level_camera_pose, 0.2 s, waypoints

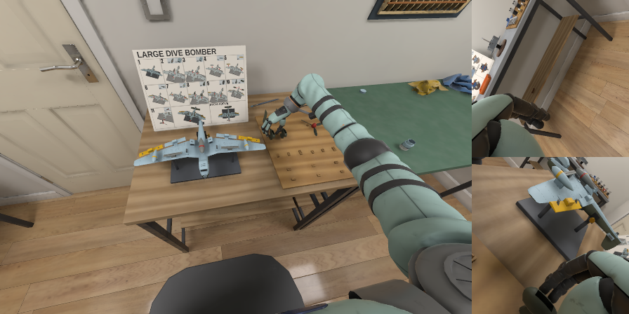R 161 471 479, 0 100 -1, -98 0 -21, 28, tips 13 19 104, 20 59 106, 5 60 105. L -560 435 -103, 5 98 -21, 100 -5 3, 81, tips 13 10 103, 18 -89 104, 3 -90 105. Base. Camera 1338, 2 80 60, 100 -3 0
R540618370500600499402500479028t500500500i500500500m500500500 L360609224505598479600495503081t500500500i500500500m500500500 B500500500

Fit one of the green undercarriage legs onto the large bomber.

R540618370500600499402500479017t500506500i500493500m500494500 L360609224504598479600496503081
